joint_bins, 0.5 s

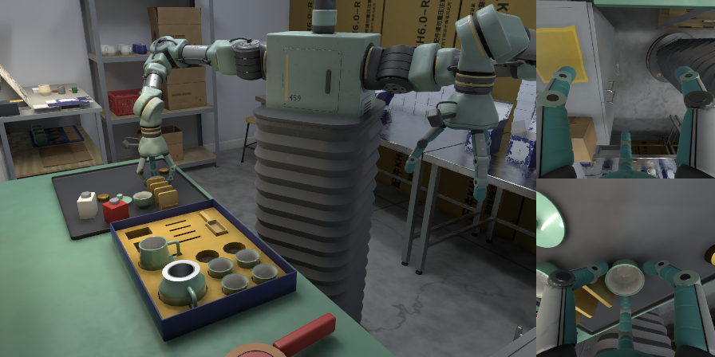R joints 78 101 -112 129 -131 74 19, 218 -476 941, 0 0 -100, -99 14 0, 57, tips 0 -36 146, 32 19 146, -32 18 147. L joints 123 75 -109 117 -118 121 -90, 376 403 1181, 0 0 -100, 0 -100 0, 142, tips 0 82 147, 71 -41 147, -71 -41 147. Torso joints 490. Base. Camera 1157 428 1456, -82 -43 -38, -47 88 0

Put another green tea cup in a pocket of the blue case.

128 128 128 128 128 128 128 62 128 134 127 120 123 126 136 123 126 128 128 128 128 128 128 128 255 128 128 128 128 128 128 128 128 128 128 128 128 128
